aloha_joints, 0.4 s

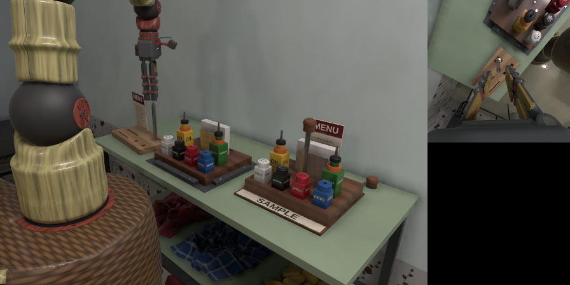R joints -25 10 26 87 0 57 -88, 552 244 195, -1 0 -100, -92 -39 1, 34. Torso joints 213. Base. Camera -282 -546 460, 78 50 -37, 54 -84 1
[-0.436, 0.176, 0.457, 1.522, 0.002, 0.992, -1.542, 0.26, 0.213, 0.000, 0.000, 0.000]

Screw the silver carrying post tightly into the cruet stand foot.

[-0.435, 0.180, 0.465, 1.527, 0.003, 0.975, -1.542, 0.26, 0.213, 0.000, 0.000, 0.000]
